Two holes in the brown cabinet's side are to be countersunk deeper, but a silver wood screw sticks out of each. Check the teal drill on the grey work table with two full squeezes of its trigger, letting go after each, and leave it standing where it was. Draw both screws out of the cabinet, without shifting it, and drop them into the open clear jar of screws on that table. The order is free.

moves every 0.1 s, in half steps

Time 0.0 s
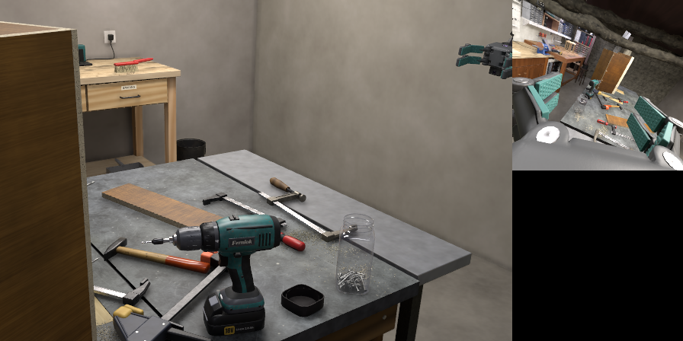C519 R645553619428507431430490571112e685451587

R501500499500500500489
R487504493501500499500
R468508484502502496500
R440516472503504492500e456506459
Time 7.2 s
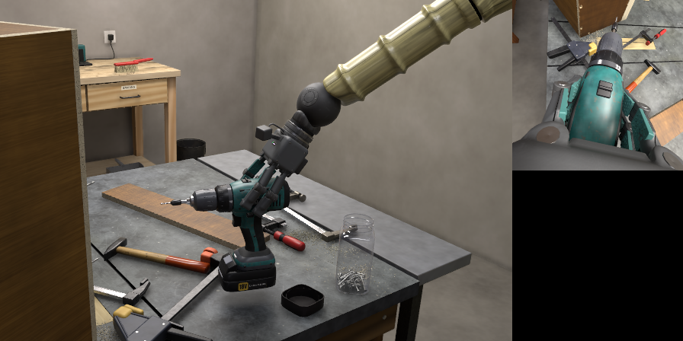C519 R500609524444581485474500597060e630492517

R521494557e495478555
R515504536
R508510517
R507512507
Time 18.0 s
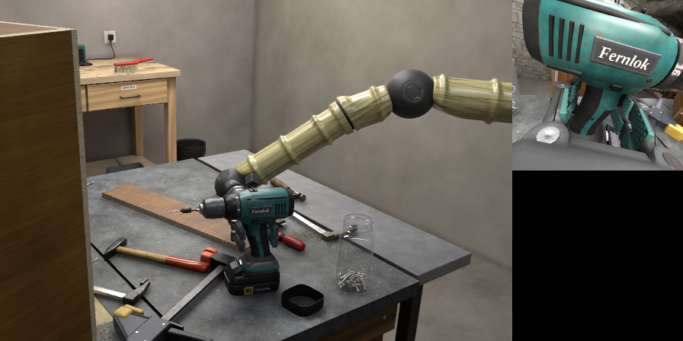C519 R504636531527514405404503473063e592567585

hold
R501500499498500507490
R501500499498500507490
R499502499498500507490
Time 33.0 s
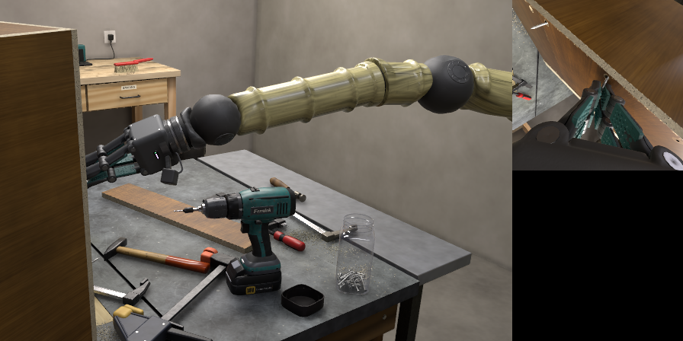C519 R431582480409536481475415454003e594552536

hold
R506490500507500499500
hold
hold
hold
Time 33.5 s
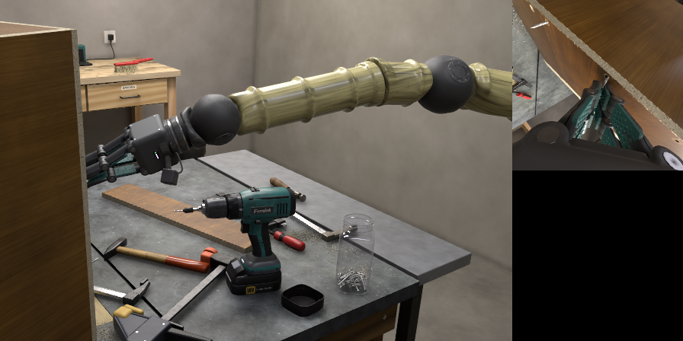C519 R431582480409536482476415453003e594552536

R504490502507498499500
hold
hold
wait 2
R506490500507500499500
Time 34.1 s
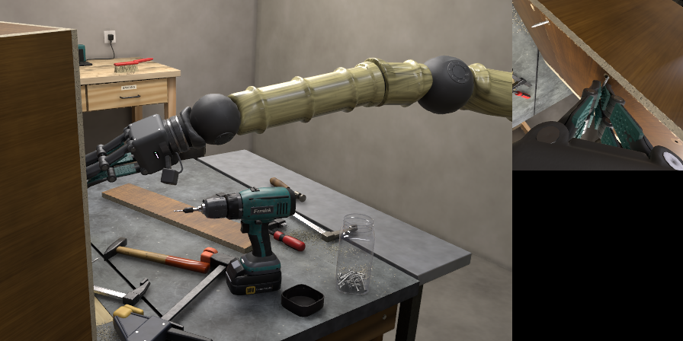C519 R431582480409537481476416452003e594552536

hold
R506490500506498500500
hold
hold
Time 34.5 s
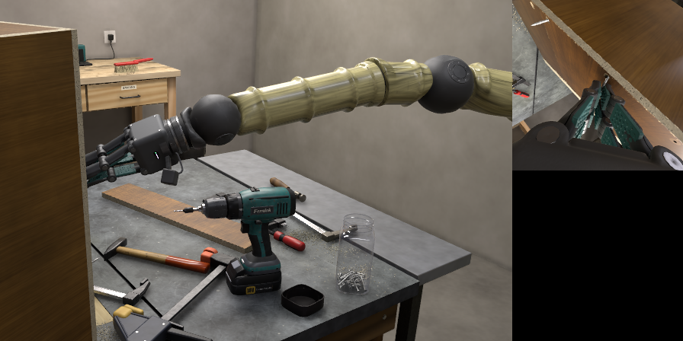C519 R431581480409536481477416451003e594552536

R506490500506500497500
R506490500507500499500
R506490500507498499500
hold
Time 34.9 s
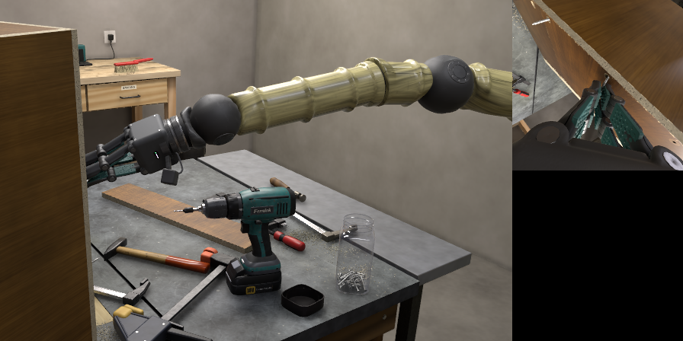C519 R431581480409536482477417450003e594552536

hold
hold
R506490500507500499500
hold
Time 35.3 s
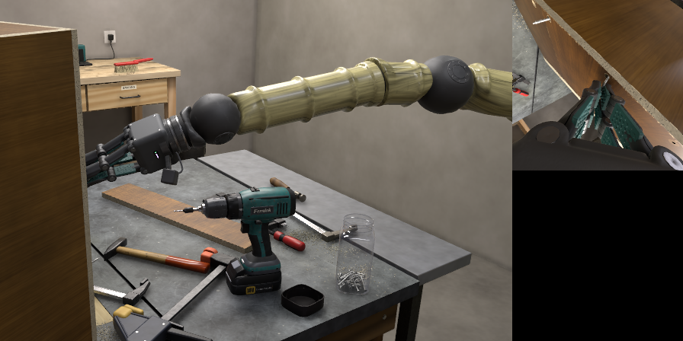C519 R431581480409536482477417449003e594552536

hold
hold
R506490503507498499500
hold
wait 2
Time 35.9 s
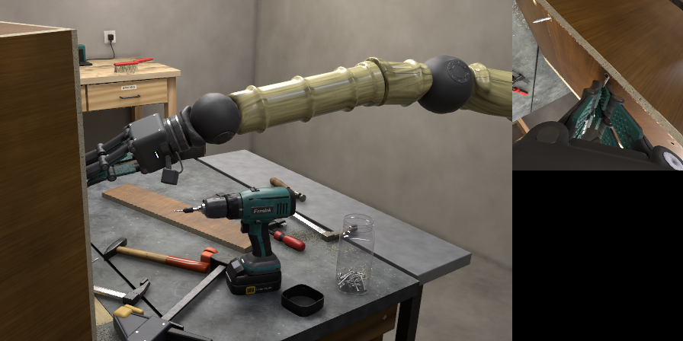C519 R431581480409536482478418448003e594552536

R506490500
R506490500507498499500
hold
hold
hold
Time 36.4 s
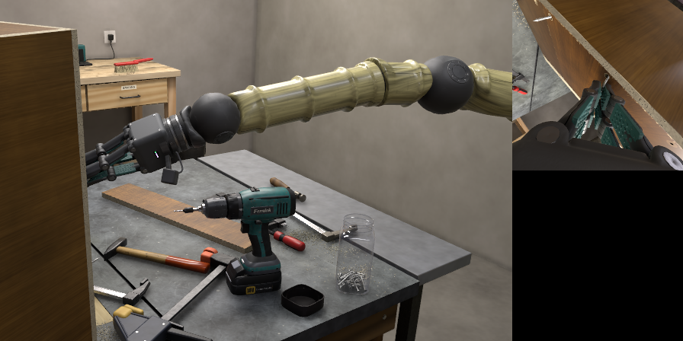C519 R430581480409536481478418447003e594552536

R506490503507498499500
hold
R507490502507500499500
hold
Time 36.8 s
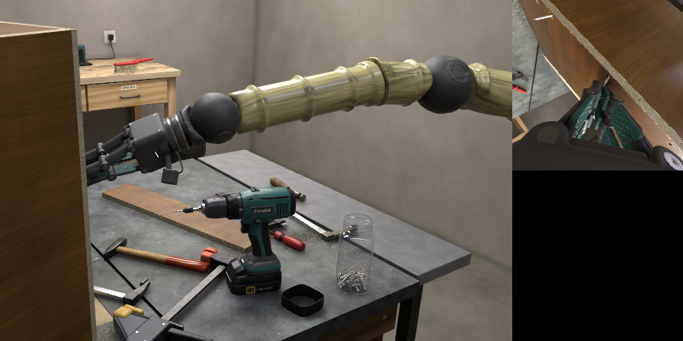C519 R430581480409536482479419445003e594552536

R506490500507498499500
hold
hold
R506490503
R506490503507498499500
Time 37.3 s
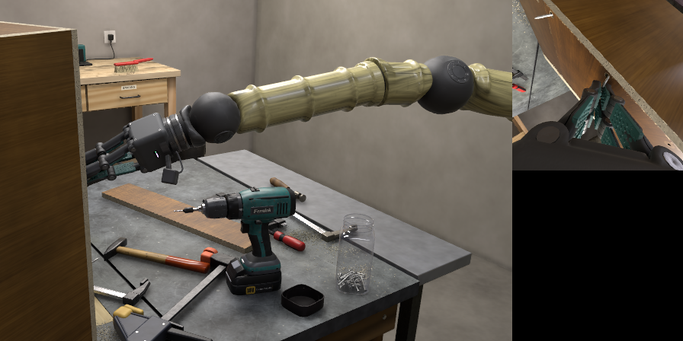C519 R430581480409536481479419444003e594552536

hold
R507490502507500499500
hold
hold
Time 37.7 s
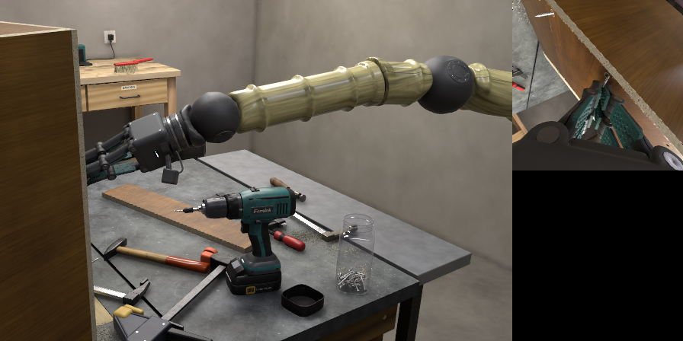C519 R430580480409536482480420443003e594552536

R507490502507498499500
hold
hold
hold
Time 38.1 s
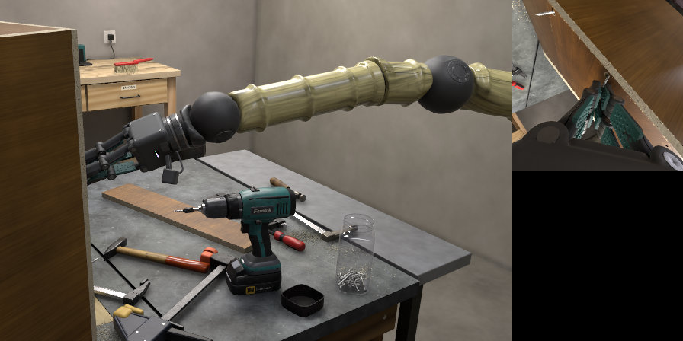C519 R430580480409536482481421442003e594552536

R506492503507498499500
hold
R506492503507498499500
R507492502509498497500
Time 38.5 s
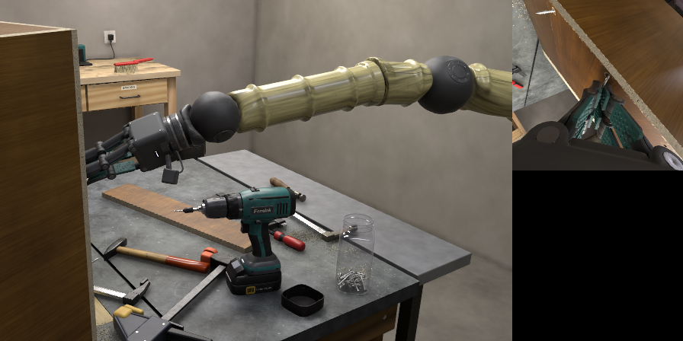C519 R430580480409536481482422440003e594552536

R507492502
R507492502507500499500
R507492502507498499500
R507492502509498497500
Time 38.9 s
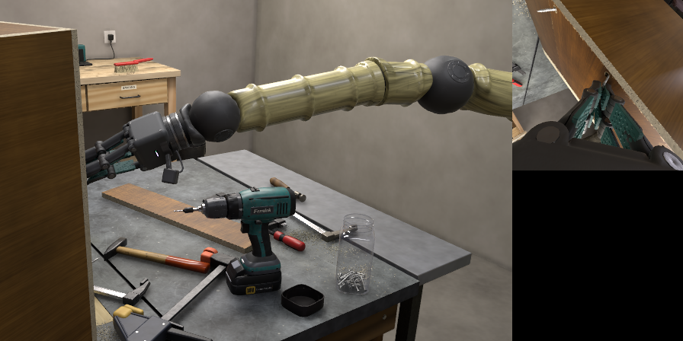C519 R430580480409536481482423439003e594552536

R506492503
R507492502507500499500
R506492500508498500500
hold
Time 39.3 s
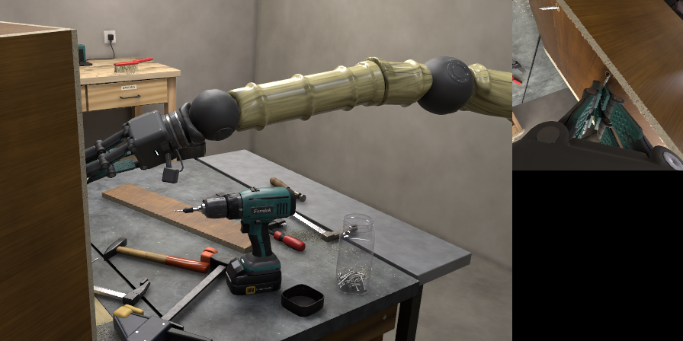C519 R430580480409536482483425436003e594552536

hold
R507492502507500499500
hold
R506492500507498499500
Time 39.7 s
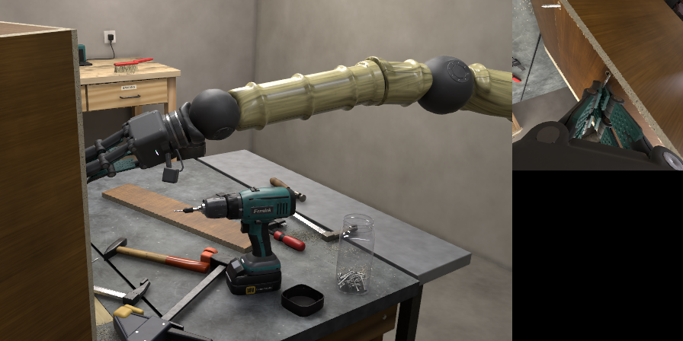C519 R430579480409536482483426435002e594552536

hold
R506492500506498500500
hold
hold
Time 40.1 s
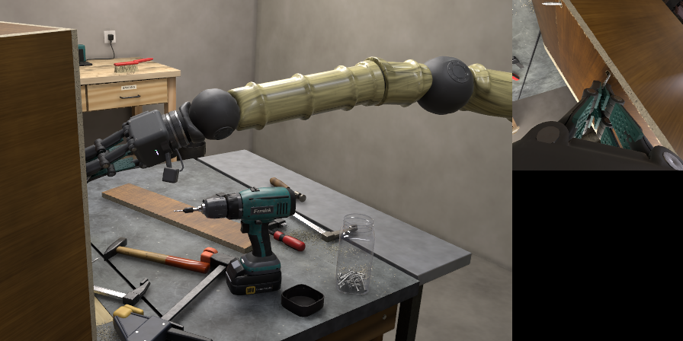C519 R430579480409536481485427433002e594552536

R506494500506500497500
R506492500507498499500
R506492500508498500500
R506492500508498500500
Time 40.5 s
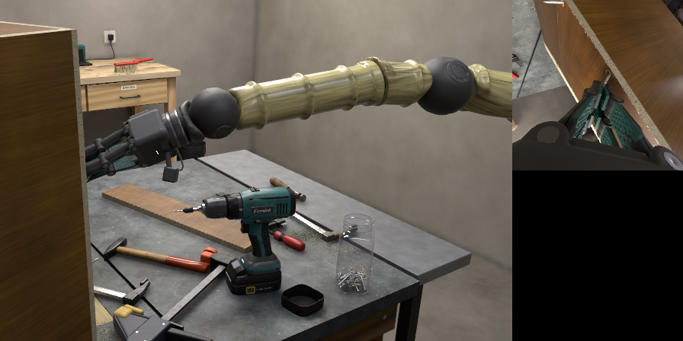C519 R430579480409536482486429431002e594552536

R507492499507498499500
R507492499507498499500
R507492502507498499500
R507492502507498499500
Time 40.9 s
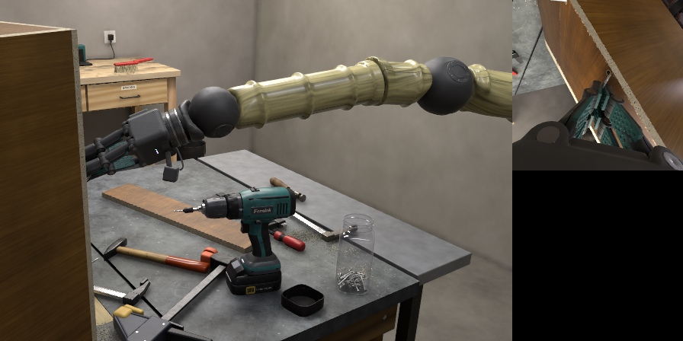C519 R430579480409537482487432428002e594552536

R507492502507498499500
R508492500506498500500
R507492499507498502500
R507490502508498500500
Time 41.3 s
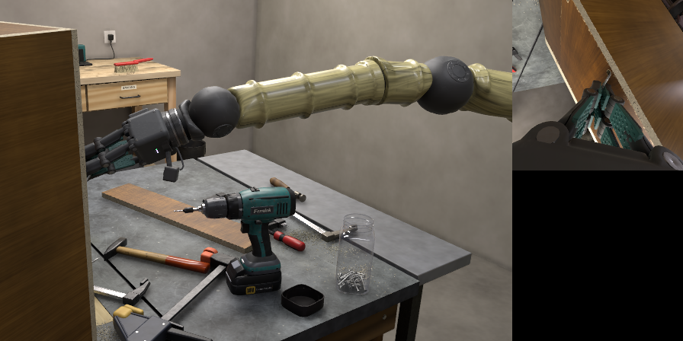C519 R430578480409536482489434426002e594552536

R507490502507498499500
R507492502507498499500
hold
hold
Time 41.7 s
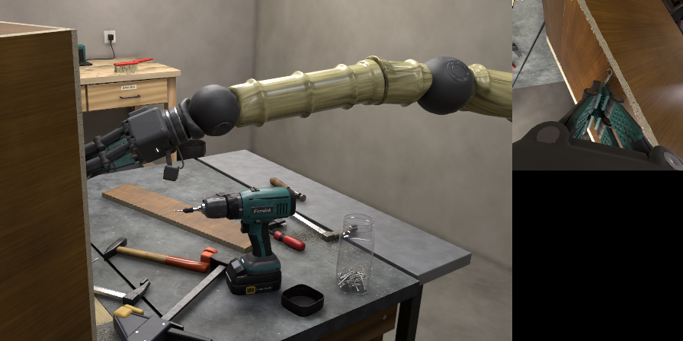C519 R430578480409537482490436424002e594552536

R504496504487506495500
R503500509475512494500
R504500510470514492500
R504500510469514494500
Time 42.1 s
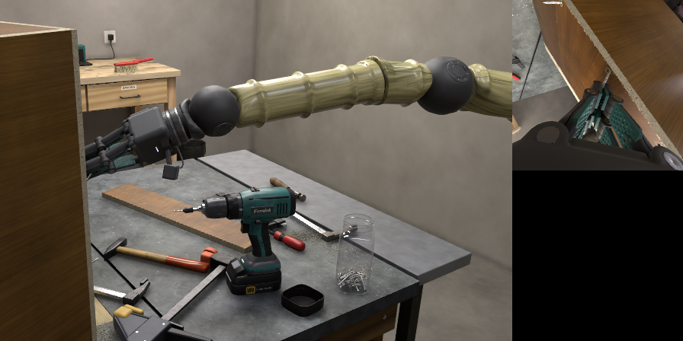C519 R430578481409537482482425436001e594552537

R504502510469514494500
R505504511468514492500
R507506513468514492500
R508508514468514492500e503478509
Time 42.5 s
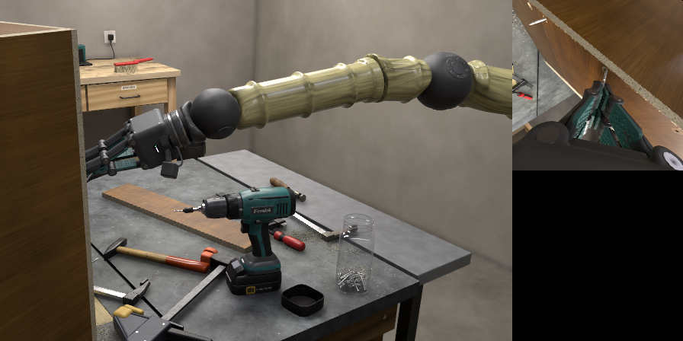C519 R431580482409537482473413459001e594550538

R508510514468514492500
R510512513469514491500
R511514514469514491500
R511514514470512492500
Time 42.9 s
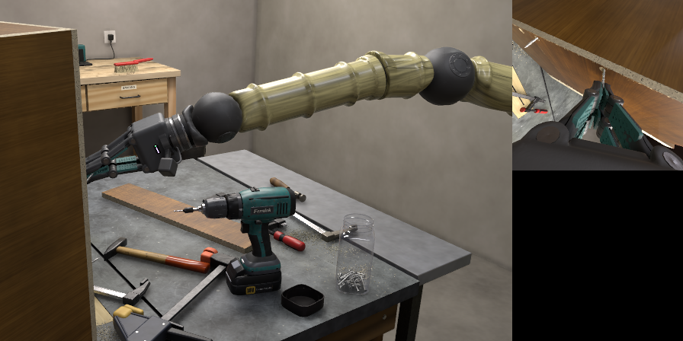C519 R431582483409537482466407484000e595548538

R510510513482508495500
hold
hold
hold
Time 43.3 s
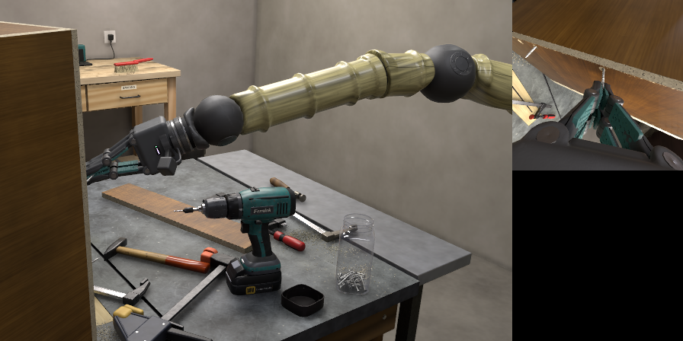C519 R432583483409537483464407493000e595547538

R507506513486504497500
R508508514472510494500
R508508514470512492500
R510508504477508494500
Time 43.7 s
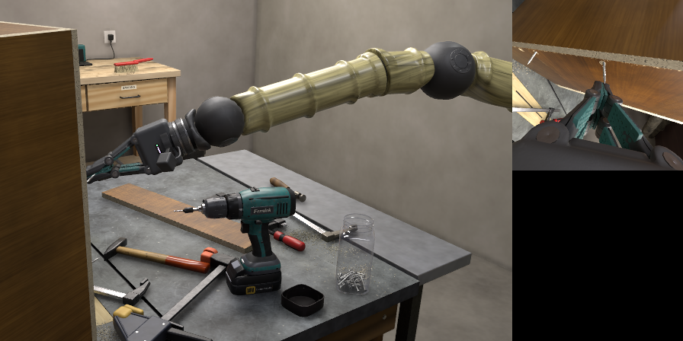C519 R432584486409537483461409510000e595545540

R503500497499500499500
R499496493517492503500
R499496496517494503500
R500496500
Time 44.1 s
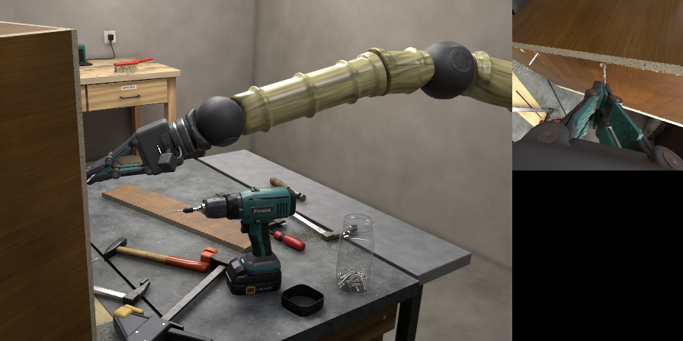C519 R432584485409537482461408505000e595545540

R501498504
hold
hold
R501500504
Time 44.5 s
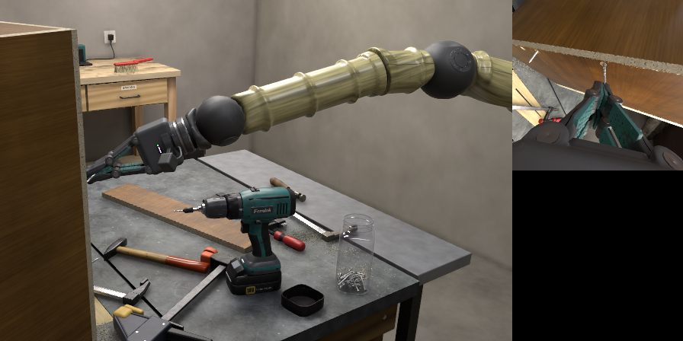C519 R433584485409537483461408504000e595545540

R500500508503500500518
R498498507513494502500
R499496501521490505500
R499498499528488506500
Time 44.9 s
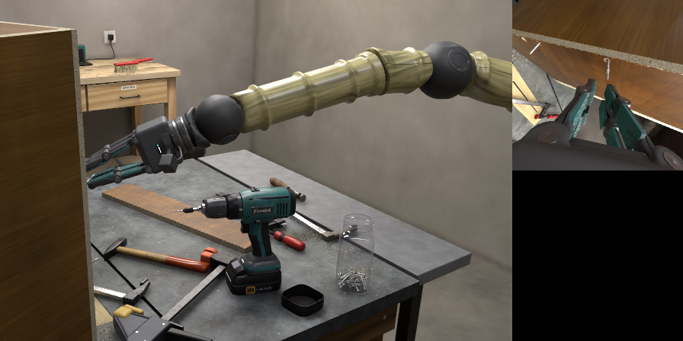C519 R432584487409537483463407495018e595546541

R500498494527488505500
R500498489517492503500
R499498482
R498498477
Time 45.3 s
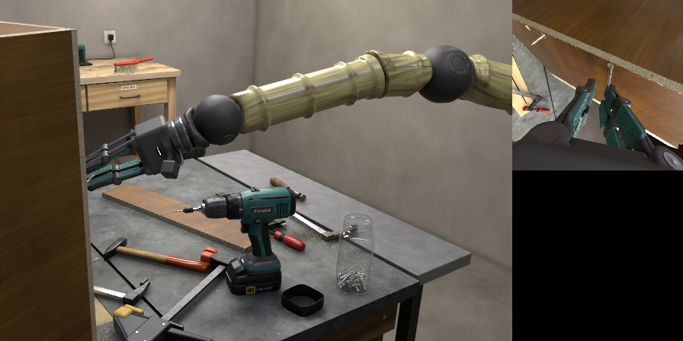C519 R432584484409538482466408480018e594548540

R499496479
R500496480
R500498483
hold
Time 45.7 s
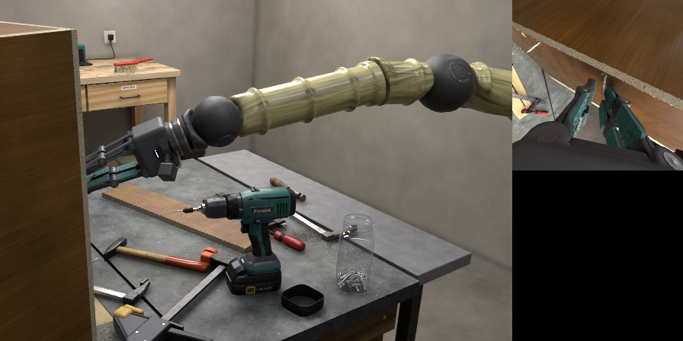C519 R431583481409538482466408480018e594552536

hold
hold
R500500494500500500482
hold
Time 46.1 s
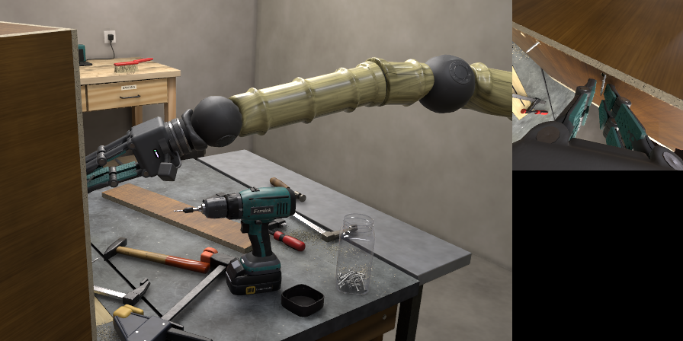C519 R431583481409537482466408480016e595552536

hold
R502500496
hold
hold
